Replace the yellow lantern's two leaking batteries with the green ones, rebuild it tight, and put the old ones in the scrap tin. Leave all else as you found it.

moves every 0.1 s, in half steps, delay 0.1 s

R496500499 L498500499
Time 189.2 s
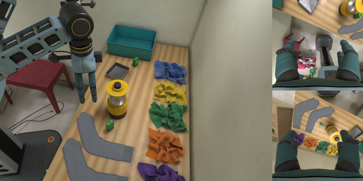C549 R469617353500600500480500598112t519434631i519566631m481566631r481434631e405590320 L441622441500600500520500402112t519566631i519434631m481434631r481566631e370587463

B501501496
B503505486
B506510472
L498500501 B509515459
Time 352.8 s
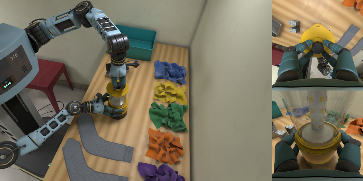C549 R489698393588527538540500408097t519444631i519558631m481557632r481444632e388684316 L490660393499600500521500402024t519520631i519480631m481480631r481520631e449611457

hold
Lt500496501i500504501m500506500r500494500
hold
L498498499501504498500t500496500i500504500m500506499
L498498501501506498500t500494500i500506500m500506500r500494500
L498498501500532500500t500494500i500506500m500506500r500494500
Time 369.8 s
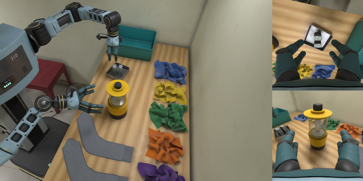C549 R465676383589526539540499408112t519434631i519566631m481566631r481434631e377678297 L478675469501600500502500600069t519543631i519457631m481458631r481542631e418638513

hold
L496496499
hold
hold
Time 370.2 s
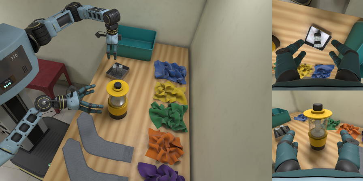C549 R465676383589526539540499408112t519434631i519566631m481566631r481434631e377678297 L477674469500600500502500600069t519543631i519457631m481458631r481542631e418638513

hold
hold
hold
hold
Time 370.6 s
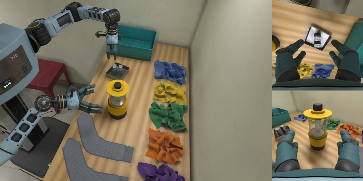C549 R465676383589526539540499408112t519434631i519566631m481566631r481434631e377678297 L477674469500600500502500600069t519543631i519457631m481458631r481542631e418638513

hold
hold
hold
hold
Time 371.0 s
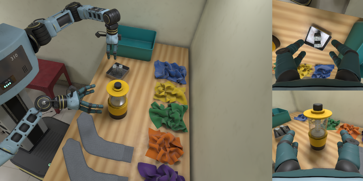C549 R465676383589526539540499408112t519434631i519566631m481566631r481434631e377678297 L477674469500600500502500600069t519543631i519457631m481458631r481542631e418638513

done
